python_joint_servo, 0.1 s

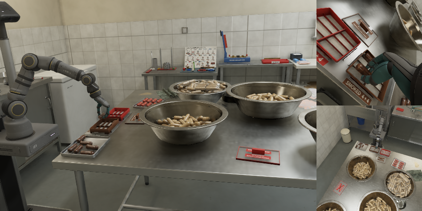R joints -60 25 -46 99 16 44 8, 482 170 926, -29 -1 -96, 96 3 -29, 17, tips 13 23 104, 18 53 106, 3 53 105. Torso joints 493. Base. Camera 1177 -1162 1433, -25 92 -30, 97 25 -6
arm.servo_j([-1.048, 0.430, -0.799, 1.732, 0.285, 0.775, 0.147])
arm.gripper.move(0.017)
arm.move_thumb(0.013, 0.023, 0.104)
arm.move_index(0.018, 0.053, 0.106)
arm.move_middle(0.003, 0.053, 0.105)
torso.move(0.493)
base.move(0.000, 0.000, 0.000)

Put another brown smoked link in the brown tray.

arm.servo_j([-1.044, 0.431, -0.796, 1.737, 0.290, 0.769, 0.145])
arm.gripper.move(0.002)
arm.move_thumb(0.014, 0.031, 0.103)
arm.move_index(0.018, 0.047, 0.104)
arm.move_middle(0.003, 0.051, 0.104)
